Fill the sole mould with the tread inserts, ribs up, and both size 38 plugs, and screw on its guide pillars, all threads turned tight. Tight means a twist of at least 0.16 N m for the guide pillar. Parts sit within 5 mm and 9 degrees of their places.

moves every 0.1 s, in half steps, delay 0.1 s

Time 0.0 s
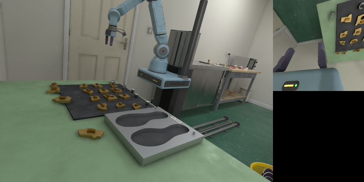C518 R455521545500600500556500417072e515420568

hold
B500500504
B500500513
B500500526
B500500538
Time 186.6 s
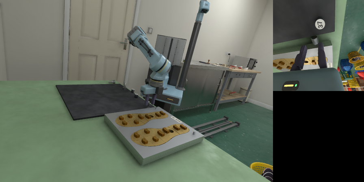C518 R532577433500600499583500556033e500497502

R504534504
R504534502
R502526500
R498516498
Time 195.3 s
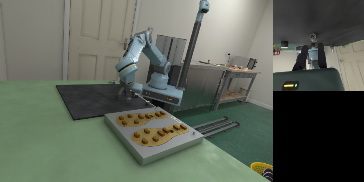C518 R499575447511582557402500518029e510502491

hold
hold
R498516500494498502500
R496530498490496502500
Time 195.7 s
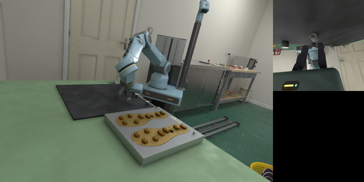C518 R500575447511582557402500518029e509502492

R496530498492496502500
R500524498
R502516500
R502508500
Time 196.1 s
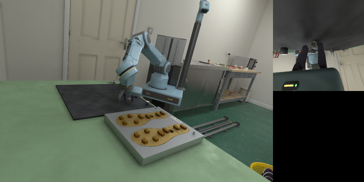C518 R499581447508585553401500516029e507503492

R500504500
hold
hold
R500498500500500500471
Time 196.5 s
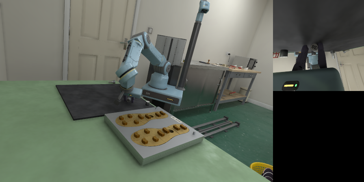C518 R499583447508585553401500516029e507504492

hold
hold
hold
hold
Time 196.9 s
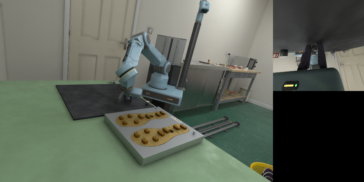C518 R499582447508585553401500516019e507504492

hold
R500486500
R494474496498498500500
R466468481482486502500
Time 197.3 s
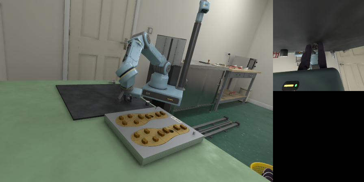C518 R499581447508585553401500516019e507503492

R439472464466474503500
R427478454458468501500e469488533
R433486446456466499500e463498531
R441494444456466497500e461506531
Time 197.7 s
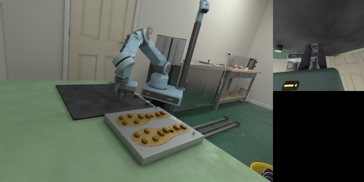C518 R488575440500594534400501499019e504499497

R452494443454464495500
R461496443454464491500
R471496443456466489500
R481500447456466485500
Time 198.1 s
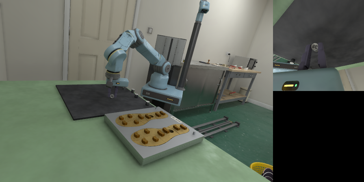C518 R479574429499600506403500476019e496502503

R491500454458464483500
R499498460459464479500
R507500466461464475500
R511502476463466473500e453566527
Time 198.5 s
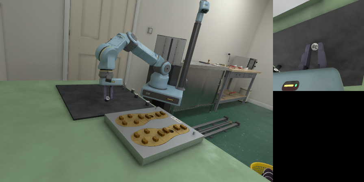C518 R476574417516595474414500449019e487509508

R516504486465466473500e455570527
R520504497467466469500
R522504505469464467500
R522506517471464465500
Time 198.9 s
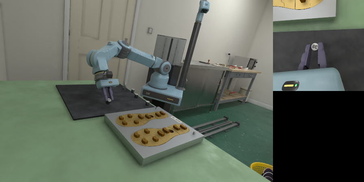C518 R479574414544580458430500428019e478523513

R519508525473466465500
R515510524479474471500
R512512518489482480500
R504506512494490490500
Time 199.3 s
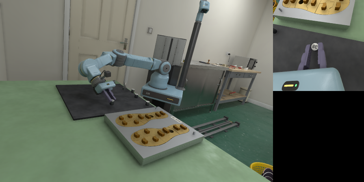C518 R483576418571557459450500414019e474538516

hold
hold
hold
hold
R500504500
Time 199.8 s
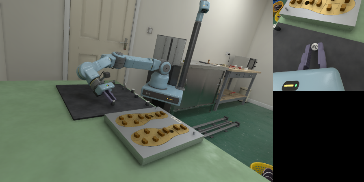C518 R484577420575553460454499411019e474540516

R500508500
R500508500
R500508500
R500508500
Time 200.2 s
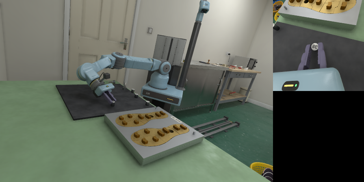C518 R484578420575553460454500411019e474541516

R500508500
hold
hold
R500502500500500500510
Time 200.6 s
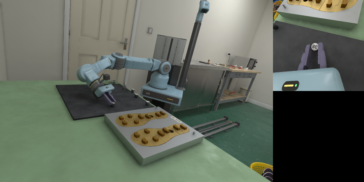C518 R484579420575553460454500411019e474542515

R500502500500500500507
hold
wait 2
R500498498
R500496498
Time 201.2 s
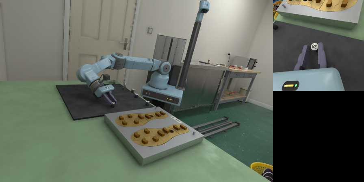C518 R484580420575553460454500411026e474542515

R500486498
R500472496502500502500
R504462488512504518500e510452490
R509462480521506535503e523430481
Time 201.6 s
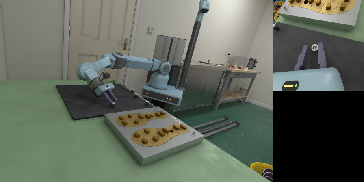C518 R484578419575553460453500411026e475540515

R509470480525508545500
R504484484527510547500
R500490490529510547500
R496496496531510547500
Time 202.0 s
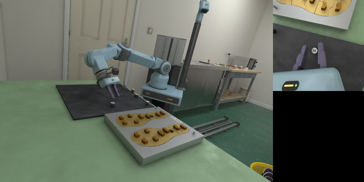C518 R485570415552579468448500414029e481523509

R494496502531510547500
R492498506531508545500
R492502510533508545500e555470457
R494504512535510545500
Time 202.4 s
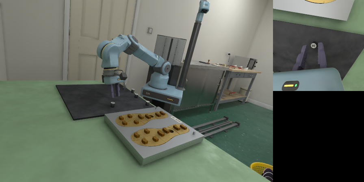C518 R483569415519597486442500418029e493511501

R494508516535510545500
R498510518535510543500
R500512516527508533500
R502514512519504523500
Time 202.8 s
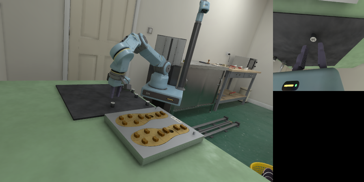C518 R482570419486598511436500423029e505507492

R500512508510502510500
hold
R500502500502500500500
hold
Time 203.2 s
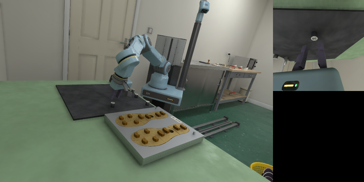C518 R482572420477595520435499424029e510508489

hold
R498516502500492500500
R496534502500486500500
R496534500500490500500
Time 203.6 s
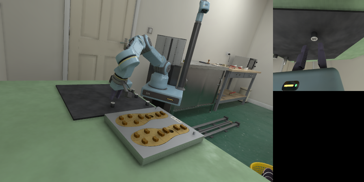C518 R482574420476595520437500423029e510508488

R498524500
R500516502
R500510502
R502504500
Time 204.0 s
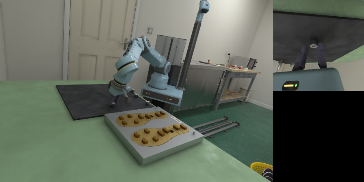C518 R481580421475595519440500420029e508510488

hold
R500500500500500500471
hold
hold
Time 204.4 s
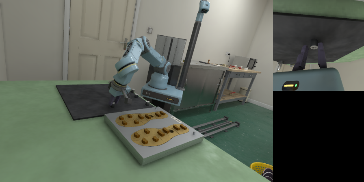C518 R482580421475595519440500420025e508510488

hold
hold
hold
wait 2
R500476500
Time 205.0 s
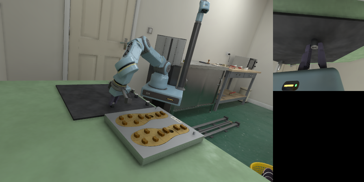C518 R481580421475595519440500420019e508510488

R504452498500496500500
R527444481500478500500e516476500
R549452459500460500500
R563468448500450500500
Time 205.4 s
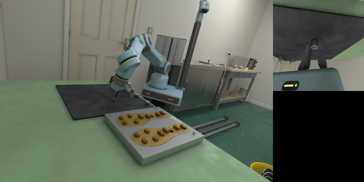C518 R484572419474595517446500416019e510506489

R570480442500446500500
R574490440500444500500
R578494440498444500500
R582496440498444500500
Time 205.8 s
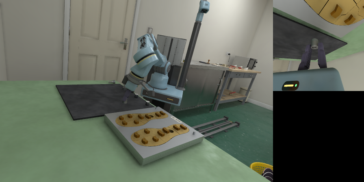C518 R497567408470595508478501403019e519505484

R586498440500444500500e541520475
R588500440500444500500
R588504442498446500500
R592506442498446500500
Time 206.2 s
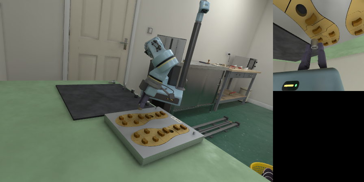C518 R517567394470595493525501403019e529509478

R591510446500448500500
R591514448500448500500
R589518452498450500500
R567522466498462500500
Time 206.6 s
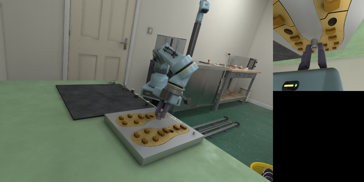C518 R537569382476595482562500421019e542516472

R543524479500478500500
R520516491500490500500
hold
hold
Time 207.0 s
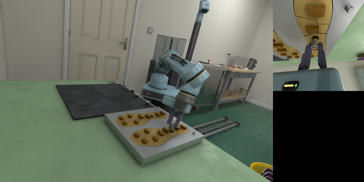C518 R548573376480595477576500435019e549522469

hold
hold
hold
R500502500
R500506498
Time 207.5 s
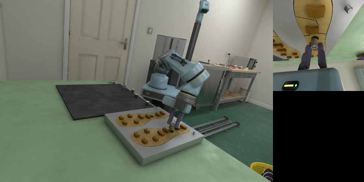C518 R548573377480595477576500435019e549522469

R500510496502498502500
R500510498
R498508500
R498508500
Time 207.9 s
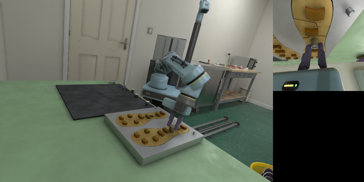C518 R548575376479595477577501436019e550524469

R500510500
R500510500
R500508500
R500508500
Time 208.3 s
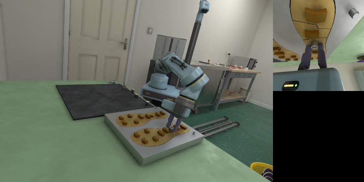C518 R548577376479595477576501436019e550525469

R500506500
R500504500
hold
hold
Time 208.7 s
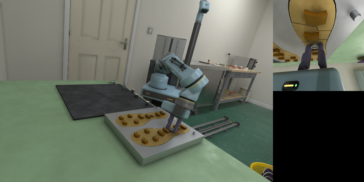C518 R548578376479595477576501436019e550525469

hold
R500502500500500500510
R500502500500500500507
hold
hold
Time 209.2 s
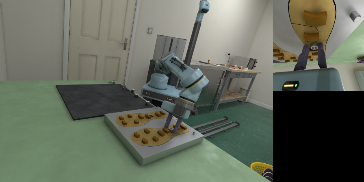C518 R548578376479595477577501436026e550525469

hold
R500498498
R502490498
R504478498
R500474508500496498500
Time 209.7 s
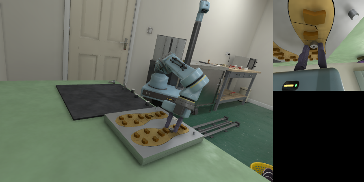C518 R548577376479595477576501436026e550526469

R495480524500490498500e445450519
R489484538502486498500
R491486542502484498500
R493488542502482498503
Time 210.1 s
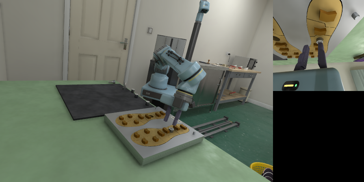C518 R547573382482596477581501442026e542517472

R489490556504476496500
R482492576506470496500
R478492589506466496500e414444562
R477494597508464496500e418450566
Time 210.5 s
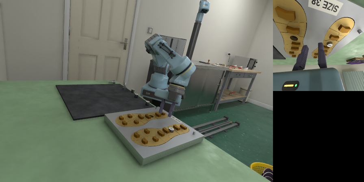C518 R544571393488596477589501455029e527504481

R475496603508462496500e424454568
R473496605508462498500e428460572
R469498605508462498500
R469498603510462498500
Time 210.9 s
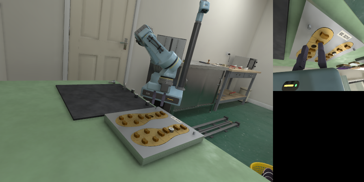C518 R538570418496598480599501485029e510494496

R467498605510464500500
R467500603508464500500e450474577
R463500603508464500500e452480577
R461502603508464500500e458480579
